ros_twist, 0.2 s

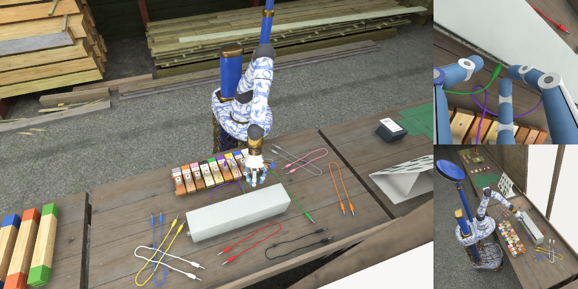R 549 -144 168, 50 -16 -85, 3 -98 20, 26, tips 0 -40 146, 10 6 147, -10 5 147. Base. Camera 1001 -448 1092, -61 18 -77, 31 95 -3

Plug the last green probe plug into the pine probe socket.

twist: {linear: {x: 0.142, y: 0.195, z: 0.043}, angular: {x: 0.24, y: 0.02, z: 0.19}}
gripper: {position: 0.027}
thumb: {thumb_x: 0.000, thumb_y: 0.000, thumb_z: 0.000}
index: {index_x: 0.000, index_y: 0.000, index_z: 0.000}
middle: {middle_x: 0.000, middle_y: 0.000, middle_z: 0.000}
cmd_vel: {linear: {x: 0.000, y: 0.000}, angular: {z: 0.00}}
